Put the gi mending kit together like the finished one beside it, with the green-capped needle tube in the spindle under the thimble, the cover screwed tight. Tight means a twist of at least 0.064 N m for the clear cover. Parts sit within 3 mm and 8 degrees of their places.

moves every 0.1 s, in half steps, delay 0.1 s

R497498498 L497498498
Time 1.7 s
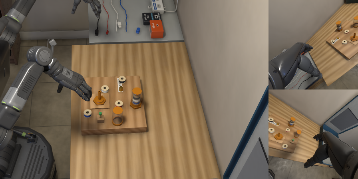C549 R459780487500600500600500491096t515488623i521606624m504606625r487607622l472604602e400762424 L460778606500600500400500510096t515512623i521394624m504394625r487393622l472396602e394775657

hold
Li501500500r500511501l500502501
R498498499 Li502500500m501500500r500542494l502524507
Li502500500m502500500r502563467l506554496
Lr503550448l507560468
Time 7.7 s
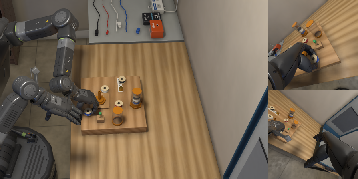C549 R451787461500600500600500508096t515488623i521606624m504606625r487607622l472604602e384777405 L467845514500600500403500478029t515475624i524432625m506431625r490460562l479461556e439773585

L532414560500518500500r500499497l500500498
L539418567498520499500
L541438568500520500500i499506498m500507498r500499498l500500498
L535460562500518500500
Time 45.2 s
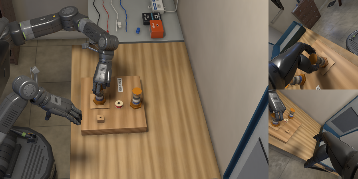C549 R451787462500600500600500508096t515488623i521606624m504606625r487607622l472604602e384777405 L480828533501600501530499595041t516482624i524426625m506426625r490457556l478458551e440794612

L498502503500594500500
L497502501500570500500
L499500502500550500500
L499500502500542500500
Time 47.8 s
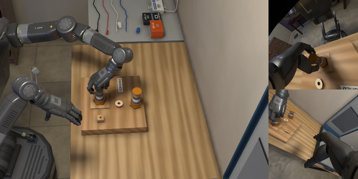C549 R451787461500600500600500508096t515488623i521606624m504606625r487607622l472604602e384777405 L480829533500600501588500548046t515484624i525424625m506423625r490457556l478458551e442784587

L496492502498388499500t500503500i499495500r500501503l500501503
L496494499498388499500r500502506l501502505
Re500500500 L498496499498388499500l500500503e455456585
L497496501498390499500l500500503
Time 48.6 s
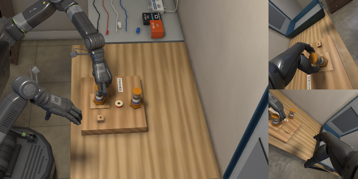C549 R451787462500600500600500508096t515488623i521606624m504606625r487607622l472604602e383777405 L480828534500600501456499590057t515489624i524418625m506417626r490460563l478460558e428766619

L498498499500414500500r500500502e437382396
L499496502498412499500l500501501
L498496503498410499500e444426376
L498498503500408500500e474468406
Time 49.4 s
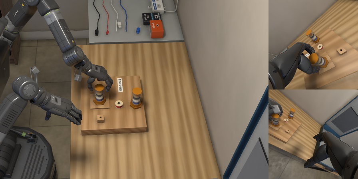C549 R451787462500600500600500508096t515488623i521606624m504606625r487607622l472604602e384777405 L480828534500600500402500482057t515489624i524418625m506417626r490460566l479461559e414740585

L496498499499388502500e572578464
L496500502499390502500e570586460
L496500502499388502500e561588456
L496500502499388502500e558598457
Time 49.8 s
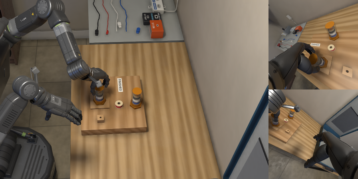C549 R451787461500600500600500508096t515488623i521606624m504606625r487607622l472604602e384777405 L480828533501600500443500418057t515489624i524418625m506417626r490460566l479461559e427754578

L496500502499388502500e545594458
L497502505501410503500t500495500i500505500m500505500e522564460
hold
L496498502500492500500t500495500i500505500m500505500
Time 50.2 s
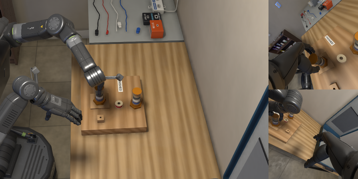C549 R451787461500600500600500508096t515488623i521606624m504606625r487607622l472604602e384777405 L480828533500600500514500401055t515488624i524419625m506418626r490460566l479461559e435770569

Lt500496500i500505500m500505500
Lt500496500i500505500m500505500
Lt500501500i500505500m500506500
Lt500497499i500501499m500502499
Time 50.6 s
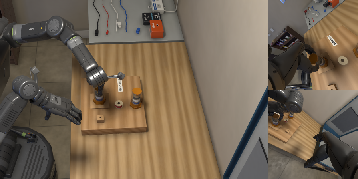C549 R451787462500600500600500508096t515488623i521606624m504606625r487607622l472604602e384777405 L479828533500600500517500401044t516484624i524425626m506425626r490460566l479461559e435771568

L499500502500514500500t500490498i500503499m500503498r500500498l500499498e502504511
L499500502500552500500t501482497i499505499m500505498r500500497l501500497
L499500502497588501500i499507499m500507498l501499497
L498498503498604499500i499508499m500508498r500500497l501499497e489458567
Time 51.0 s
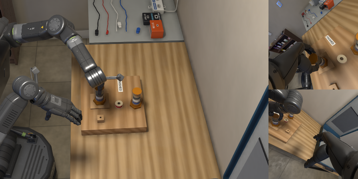C549 R451787461500600500600500508096t515488623i521606624m504606625r487607622l472604602e384777405 L480828533500600500502500400042t515482624i524426625m506425625r490460564l479461558e436770571

L498500503500608500500i499509499r500500497
L498500503500608500500l500500498
L497500501500606500500i499508499r500500497l500500498
L497498501500608500500
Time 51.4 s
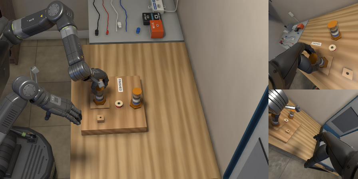C549 R451787461500600500600500508096t515488623i521606624m504606625r487607622l472604602e384777405 L480828533500600500433500426041t516482624i524426625m506425625r491460561l479460555e434763587

L497498501500606500500r499499497l500499498
L498500503499608502500e490526604
L498500503499608502500
L496500502500604500500r500499499l500499499
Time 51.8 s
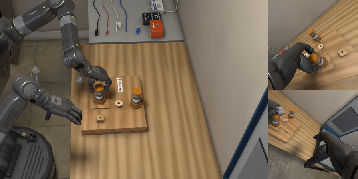C549 R451787462500600500600500508096t515488623i521606624m504606625r487607622l472604602e384777405 L479828533500600500402500483042t516482624i524426625m506425625r490459558l479459552e432766607

L496500502500600500500e495550569
L498500503499598502500
L501500503499592502500r500499499
L499500502499588502500
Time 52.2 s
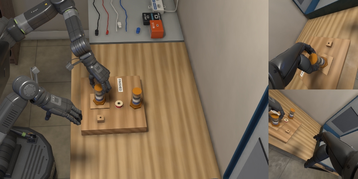C549 R451787461500600500600500508096t515488623i521606624m504606625r487607622l472604602e384777405 L479828533500600501421500561042t516482624i524426625m506425625r490458557l478458551e431775622

L499500502500590500500
L499500502500592500500
L499500502500598500500
L499500502500602500500
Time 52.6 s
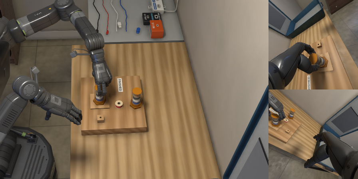C549 R451787462500600500600500508096t515488623i521606624m504606625r487607622l472604602e384777405 L479829533500600501472499596042t516482624i524426625m506425625r490458556l478458551e435787623

L499500502500608500500e533528421
L497500501500608500500
L497500501501608498500
L497500501501600498500
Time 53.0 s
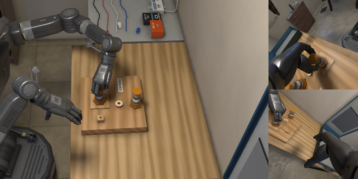C549 R451787462500600500600500508096t515488623i521606624m504606625r487607622l472604602e383777405 L479829533500600500544500590042t516482624i524426625m506425625r490458556l478458551e441794608

L499498502501576498500
L498498503501552498500
L498498503501542498500e501488445
L498500503503540499500
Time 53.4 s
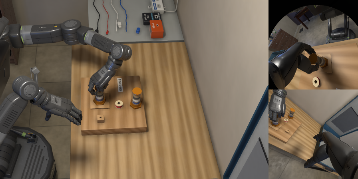C549 R451787461500600500600500508096t515488623i521606624m504606625r487607622l472604602e383777405 L479829533500600499585501552041t516482624i524426625m506426625r490458556l478458551e444795590

L497500501503540499500e492466444
L499500502501526498500
Le496478485
L498498503500502500500
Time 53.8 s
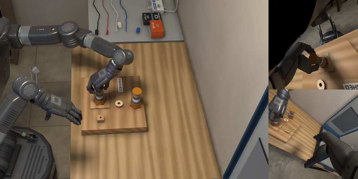C549 R451787461500600500600500508096t515488623i521606624m504606625r487607622l472604602e383777405 L479829533500600500596500529041t516482624i524426625m506426625r490458556l478458551e443789581

L498498503
hold
Lt500487498i500507499m500506499
L498500503500504500500t500494500i500503500m500503500
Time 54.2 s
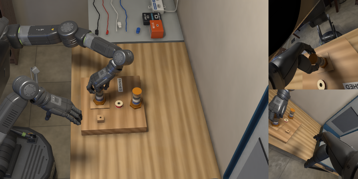C549 R451787461500600500600500508096t515488623i521606624m504606625r487607622l472604602e384777405 L479829533500600500596500528042t516482624i524426625m506426625r490458556l478458551e443788580

L498500503500508500500t500501500i500499500m500499500e494484484
L497500501500512500500e491480477
L499498502t500501500i500498500m500498500e492480480
L498498503498472499500t500502500i500498500m500498500e502486530
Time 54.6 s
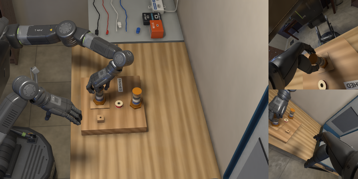C549 R451787461500600500600500508096t515488623i521606624m504606625r487607622l472604602e384777405 L479829533500600500597500522045t516484624i524425626m506424625r490458556l478458551e442786578

L498498503499426497500t500504500i500495500m500495500r500500501e505494593
L498498506500398500500t500505500i500494500m500495500r500502503l500500503
L497498505500388500500t500503500m500496500r500502506l501502505e489504632
L497494501498388499500r500501504l501503504
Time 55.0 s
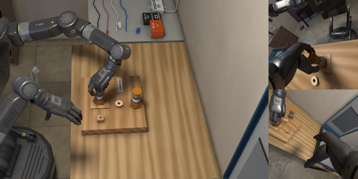C549 R451787462500600500600500508096t515488623i521606624m504606625r487607622l472604602e384777405 L480830534500600501574499567055t516488624i524419626m506419625r490459558l478458553e442784593

L497492501497386498500l500502504e465476614
L497494501498388499500t499500500r500500502l500501504e456454591
L497496501498388499500l500500502
L497494501497394498500r500500502l500500502e449420536
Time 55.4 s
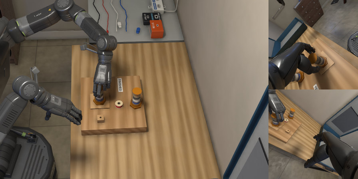C549 R451787462500600500600500508096t515488623i521606624m504606625r487607622l472604602e383777405 L480829533500600502504498600056t515489624i524418626m506418625r490460563l478461558e436779615

L497498501497402498500r500500502
L498498499498408499500r500500502
L497496498500410500500r500500502l501500500e442376425
L496496499500412500500
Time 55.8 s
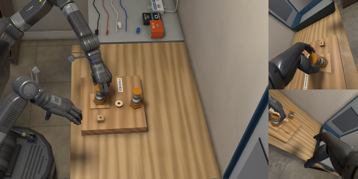C549 R451787462500600500600500508096t515488623i521606624m504606625r487607622l472604602e384777405 L480829533500600501439499579056t515489624i524418626m506418625r490460565l478461560e426761617

L499494502498414499500
L501498503498416499500e449434386
L501498503500414500500e475470416
L501500503500406500500e501498438
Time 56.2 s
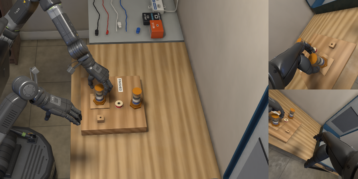C549 R450787461500600500600500508096t515488623i521606624m504606625r487607622l472604602e384777405 L479829533500600500405500532056t515489624i524418626m506418625r490460566l479461560e413740594

L499498502500394500500e524518449
L497500501500390500500e547540459
L498496499500388500500e561556463
L497498501500390500500e571574466
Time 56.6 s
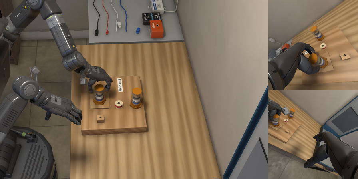C549 R451787462500600500600500508096t515488623i521606624m504606625r487607622l472604602e384777405 L480829533500600500405500468056t515489624i524418626m506418625r490460566l479461560e416742583

L496500502499388502500e572586464
L496502502499388502500e561586456
L496500502499388502500e557594454
L497500501499390502500e550600461
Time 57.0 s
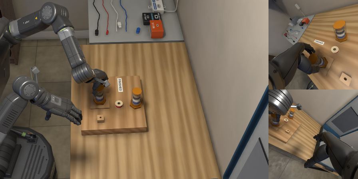C549 R451787461500600500600500508096t515488623i521606624m504606625r487607622l472604602e384777405 L480829533500600500465500406056t515489624i524418626m506418625r490460566l479461560e429758576

L497502505499400502500t500496500i500503500m500503500e531574458
L497502505501442503500t500495500i500505500m500505500
L496496502500484500500t500495500i500505500m500505500
L496500502500504500500t500496500i500505500m500505500
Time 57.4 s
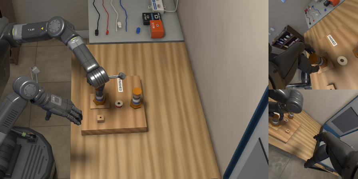C549 R451787461500600500600500508096t515488623i521606624m504606625r487607622l472604602e384776405 L480829533500600500519500402049t515485624i524422626m506422625r490460566l479461560e436771568

Lt500496500i500506500m500505500
Lt500501500i500506500m500505500
Lt500497500i499502500m500501500
L499500502500506500500t501489499i499503499m500503499r500500498l500500498
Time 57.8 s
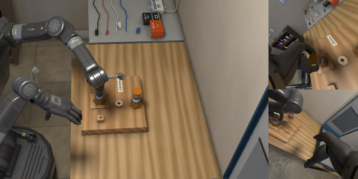C549 R451787462500600500600500508096t515488623i521606624m504606625r487607622l472604602e384777405 L479829533500600500517500401044t515485624i524426626m506426625r490460566l479461560e436771568

L499500502500540500500t501482497i499505498m500505498r500500497e504500529
L499500502498582499500i499508498m500506498r500500497l501500497e498474554
L498500503497606501500t501484497i499510498m500509498r500500497
L498498503500612500500r500500497l501499497
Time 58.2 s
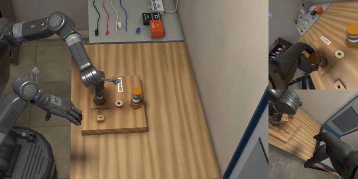C549 R451787461500600500600500508096t515488623i521606624m504606625r487607622l472604602e384777405 L480829533500600500480500402042t515481624i523425625m506425625r490460563l479461557e436769574

L498500503500614500500r500500497
L499500502500612500500m500508498r500500497l500500498
L499500502500612500500r500499497l500500498e489496599
L497500501500610500500
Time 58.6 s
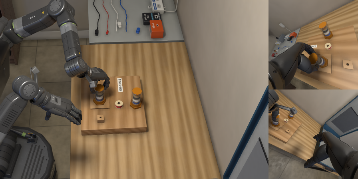C549 R451787462500600500600500508096t515488623i521606624m504606625r487607622l472604602e384777405 L479829533500600500415500447042t515482624i523425625m506426625r491460559l479460554e434764592

L497500501499612502500
L499500502499612502500r499499498l500499499e490538601
L498500503498608499500
L497500501498602499500
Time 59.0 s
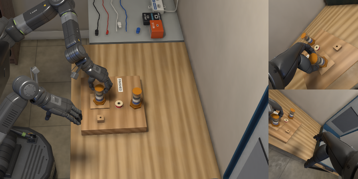C549 R451787462500600500600500508096t515488623i521606624m504606625r487607622l472604602e384777405 L480829533499600501403499523042t515482624i523425625m506426625r490459557l479459552e432768612

L497500501499596502500i500509499r500498499l500499499
L499500502499592502500e505550532
L499500502500592500500e516570516
L499500502500596500500e529594496
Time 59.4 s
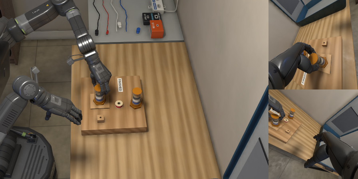C549 R451787462500600500600500508096t515488623i521606624m504606625r487607622l472604602e383777405 L479829533500600501439499579042t515482624i524426625m506426625r490457556l478458551e432778623

L499500502500598500500e536606476
L499500502500604500500
L496500502500608500500
L494500501500596500500
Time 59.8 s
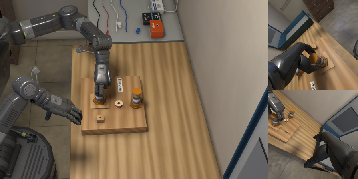C549 R451787462500600500600500508096t515488623i521606624m504606625r487607622l472604602e384777405 L480829533500600501505499600042t515482624i524426625m506426625r490457556l478458551e438796619

L497500501500576500500
L497500501500558500500
L497500501500546500500e511486452
L498500503500540500500
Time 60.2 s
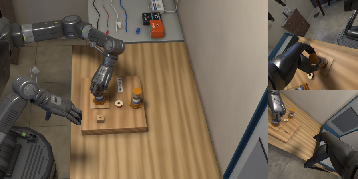C549 R451787461500600500600500508096t515488623i521606624m504606625r487607622l472604602e384777405 L479829533500600500550500587042t515482624i524426625m506426625r490457556l478458551e443800606

L498500503501538498500
L499500502501538498500
L499500502503540499500
L498500503502540501500
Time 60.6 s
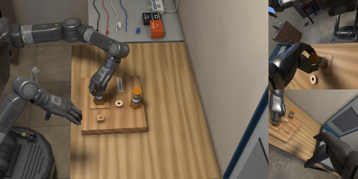C549 R451787461500600500600500508096t515488623i521606624m504606625r487607622l472604602e383777405 L479829533500600499574500567042t516482624i524426625m506426625r490457556l478458551e444797598

L498500503500538500500
L498498503501530498500
L498498503501520498500
L498500503501516498500
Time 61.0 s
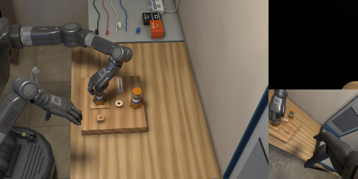C549 R451787461500600500600500508096t515488623i521606624m504606625r487607622l472604602e384777405 L479829533500600500588500548042t517482624i524426625m506427625r490457556l478458551e445797588

L498500503500514500500t498483497e499488480
L498498503500496500500e500500500
Lt495483497m500505499
hold
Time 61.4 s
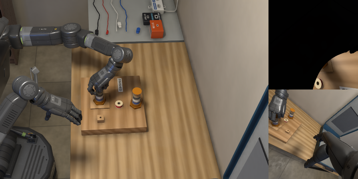C549 R451787461500600500600500508096t515488623i521606624m504606625r487607622l472604602e383777405 L479829533500600500589500546041t517482624i524426625m506427625r490457556l478458551e444795586

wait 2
Lt498488498i499506499m500505499
Lt499497500i500502500m500501500
Lt500501500i500499500m500499500
Lt500501500i500499500m500499500
Lt500501500i500498500m500498500
Lt500502500i500498500m500497500
Lt499506500i500494500m500493500r500501502l500501501
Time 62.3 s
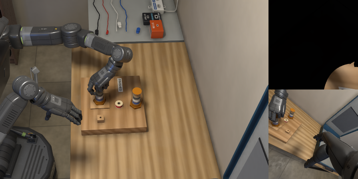C549 R451787461500600500600500508096t515488623i521606624m504606625r487607622l472604602e383777405 L479829533500600500589500546046t517484625i524423626m506424625r490457556l478458551e445796587

Lt499505500i500494500r500502504l501502503
Lt499503500r500503505l501502505
Lm501498500r500501506l500500504
L497494501t499502500i500498500m501497500l500500502
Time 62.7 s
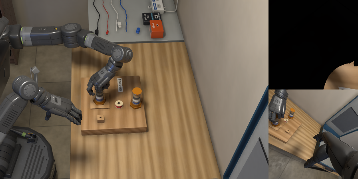C549 R451787461500600500600500508096t515488623i521606624m504606625r487607622l472604602e383777405 L479829533500600500589500546057t516489625i524417626m506418625r490460561l479460555e445796587

L497480501500492500500t499503500i500497500m500496500r500500504l500500502
L498462503500482500500e494472516
L497440512500474500500m500499500l500500502e494460527
L493422522500470500500r500500501e489460538
